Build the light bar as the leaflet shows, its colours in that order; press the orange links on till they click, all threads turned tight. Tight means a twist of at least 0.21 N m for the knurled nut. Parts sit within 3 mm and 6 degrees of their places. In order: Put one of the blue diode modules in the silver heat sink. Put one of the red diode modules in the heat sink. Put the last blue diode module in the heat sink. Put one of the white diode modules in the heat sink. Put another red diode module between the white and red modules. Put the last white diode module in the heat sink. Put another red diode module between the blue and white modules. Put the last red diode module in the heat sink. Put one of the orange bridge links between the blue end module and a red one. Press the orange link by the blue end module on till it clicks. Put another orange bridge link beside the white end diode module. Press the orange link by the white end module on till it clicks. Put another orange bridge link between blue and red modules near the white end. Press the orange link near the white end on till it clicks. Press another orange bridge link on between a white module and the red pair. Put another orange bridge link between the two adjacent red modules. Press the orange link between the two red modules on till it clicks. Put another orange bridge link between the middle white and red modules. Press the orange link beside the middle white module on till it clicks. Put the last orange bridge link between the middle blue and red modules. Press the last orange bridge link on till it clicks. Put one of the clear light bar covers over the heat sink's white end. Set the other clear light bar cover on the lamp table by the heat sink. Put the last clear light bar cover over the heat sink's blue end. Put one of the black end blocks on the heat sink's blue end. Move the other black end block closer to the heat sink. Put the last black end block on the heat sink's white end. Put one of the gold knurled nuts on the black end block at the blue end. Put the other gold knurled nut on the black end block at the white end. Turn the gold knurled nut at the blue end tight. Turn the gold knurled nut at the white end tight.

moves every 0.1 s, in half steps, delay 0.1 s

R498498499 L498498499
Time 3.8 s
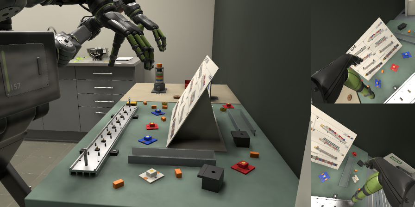C515 R481519422499600499594501466096t515488623i521606624m504606625r487607622l472604602e432480359 L492514515500600500406500534096t515512623i521394624m504394625r487393622l472396602e418494571

L502492494
L509484487
L521484476e541500493
L534488464e539472483
L542492455e518430470
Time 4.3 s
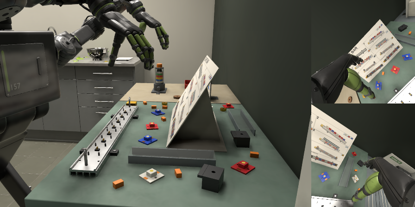C515 R481519422499600499594501466096t515488623i521606624m504606625r487607622l472604602e432480359 L495512513500600501406500535096t515512623i521394624m504394625r487393622l472396602e423494569

L551494441e517402454
L560494428498498499500e537404439
L534496421
L491500423498500499500
L444502448498504499500
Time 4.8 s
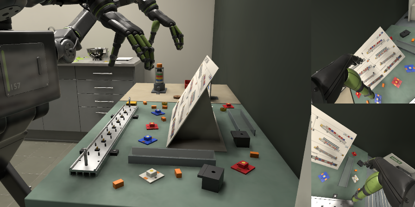C515 R482519422499600499594501466096t515488623i521606624m504606625r487607622l472604602e432480359 L508511495499600501406499534096t515512623i521394624m504394625r487393622l472396602e431471556

L408504481498510499500
R493496502 L403524498498522499500
L419552501500532500500
L442572500500540500500e499596547
L460582497500544500500e502596537
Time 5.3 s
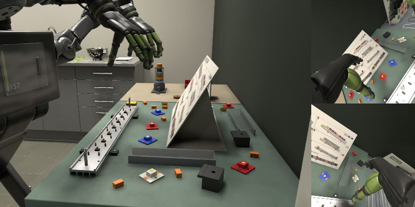C515 R481519423499600499594500466096t515488623i521606624m504606625r487607622l472604602e432480359 L487520489501600500414500552096t515512623i521394624m504394625r487393622l472396602e426481564

L471588493502546501500e505586528
L481590494502544501500e495546514
L487590497500542500500e489518506
L491588498500536500500
L494568498500526500500
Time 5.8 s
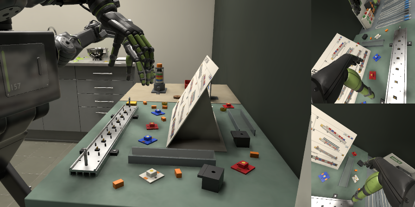C515 R481519422499600499594501466096t515488623i521606624m504606625r487607622l472604602e432480359 L482545489500600500442500582096t515512623i521394624m504394625r487393622l472396602e425498570

L497544500500514500500
L498522499500506500500
hold
hold
hold
hold
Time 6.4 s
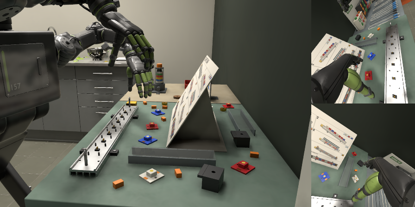C515 R481519422499600499594501466096t515488623i521606624m504606625r487607622l472604602e432480359 L481554489500600500451500587096t515512623i521394624m504394625r487393622l472396602e426500570

hold
L496496499
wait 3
L497496497
L497498492500504500500
L493498483497510500500e514528502
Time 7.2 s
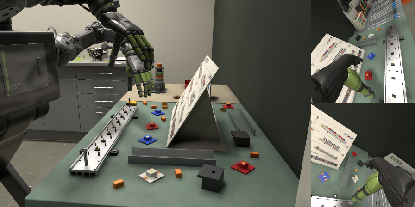C515 R481519422499600499594501466096t515488623i521606624m504606625r487607622l472604602e432480359 L481553489500600500451500587096t515512623i521394624m504394625r487393622l472396602e426499570

L491498476496516502500e523544501
L488498468496522502500e535552496
L485496460496528502500e545552491
L484492454497532500500e553546482
L481492454501534498500e557542478
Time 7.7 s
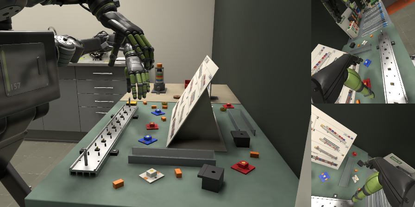C515 R482519422499600499594501466096t515488623i521606624m504606625r487607622l472604602e432480359 L478553480498600496470503595096t515512623i521394624m504394625r487393622l472396602e434511569

L483490459503532497500e558530473
L483488464504530495500e551518475
L486490474505524497500e541508477
L490494484504516498500e526504486
L494496492
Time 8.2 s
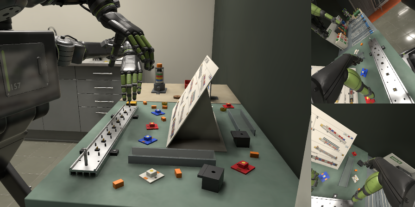C515 R482519422499600499594501466096t515488623i521606624m504606625r487607622l472604602e432480359 L475551471500600500497500600096t515512623i521394624m504394625r487393622l472396602e449518562

L495496496500502500500
hold
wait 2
Lm500502500
Li498500500m500519499r500511501l500502501
L497498500i496500500m500544485r500542494l502524507
